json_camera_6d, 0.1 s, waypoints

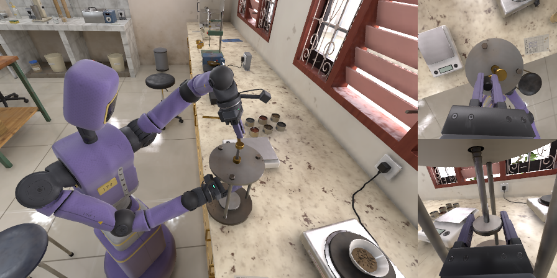R 95 150 721, 91 -38 18, 39 61 -69, 47. L 97 -21 607, 36 79 50, -33 61 -72, 13. Camera 1516, 4 -75 -66
{"right": {"position": [0.095, 0.150, 0.721], "rotation": [-0.144, -0.695, -0.704, 0.392, 0.613, -0.686], "gripper": 0.047}, "left": {"position": [0.097, -0.021, 0.607], "rotation": [0.873, -0.099, -0.478, -0.326, 0.611, -0.722], "gripper": 0.013}}

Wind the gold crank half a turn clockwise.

{"right": {"position": [0.096, 0.151, 0.721], "rotation": [-0.136, -0.697, -0.704, 0.392, 0.615, -0.684], "gripper": 0.037}, "left": {"position": [0.119, -0.015, 0.603], "rotation": [0.869, -0.103, -0.485, -0.331, 0.608, -0.722], "gripper": 0.010}}
